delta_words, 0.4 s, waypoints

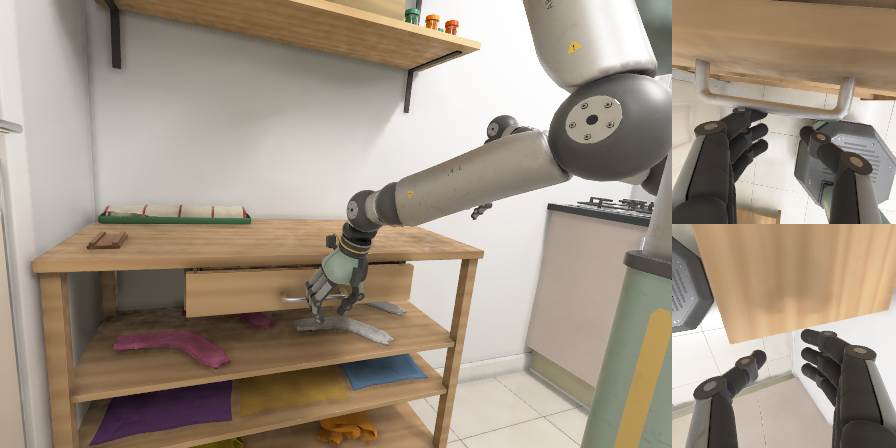R 401 106 974, -10 94 32, -32 -34 88, 40, tips 0 -30 145, 23 28 146, 0 28 146, -23 28 146. L 14 306 658, -22 95 23, 91 11 41, 36, tips 0 28 145, 23 -27 147, 0 -26 147, -23 -26 147. Base. Camera 1014, 2 19 98, 100 -8 0

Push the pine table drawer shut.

R right 0 tipaway 0 open 1t500500500i500500500m500501500r500500500 L left 6 up 2 away 17 cw 2 open 1i500498501m500501501r500500500 B499500501
